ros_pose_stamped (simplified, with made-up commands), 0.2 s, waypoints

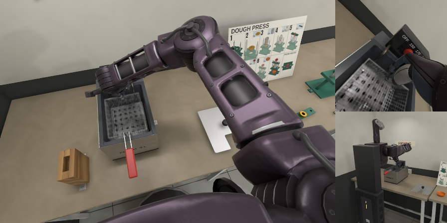R 547 50 156, -9 -4 -100, 99 -6 -8, 0, tips 12 35 104, 20 43 105, 5 44 104, -9 36 47, -18 35 43. Base. Head -16 58. Camera 118 -20 674, 51 -15 -85, -28 -96 0
pose: {position: {x: 0.5474, y: 0.0503, z: 0.1563}, orientation: {x: -0.728, y: -0.684, z: 0.045, w: 0.015}}
gripper: {position: 0.0000}
thumb: {thumb_x: 0.0125, thumb_y: 0.0345, thumb_z: 0.1038}
index: {index_x: 0.0200, index_y: 0.0432, index_z: 0.1051}
middle: {middle_x: 0.0052, middle_y: 0.0442, middle_z: 0.1044}
ring: {ring_x: -0.0086, ring_y: 0.0362, ring_z: 0.0471}
little: {little_x: -0.0181, little_y: 0.0348, little_z: 0.0428}
base: {forward: 0.0000, left: 0.0000, turn_left: 0.000}
head: {pan: -0.280, tilt: 1.011}

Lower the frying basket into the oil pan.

pose: {position: {x: 0.5491, y: 0.0505, z: 0.1528}, orientation: {x: -0.732, y: -0.681, z: 0.032, w: 0.003}}
thumb: {thumb_x: 0.0218, thumb_y: 0.0787, thumb_z: 0.0652}
index: {index_x: 0.0129, index_y: 0.0191, index_z: 0.0892}
middle: {middle_x: 0.0033, middle_y: 0.0216, middle_z: 0.0885}
ring: {ring_x: -0.0089, ring_y: 0.0356, ring_z: 0.0466}
little: {little_x: -0.0178, little_y: 0.0347, little_z: 0.0428}
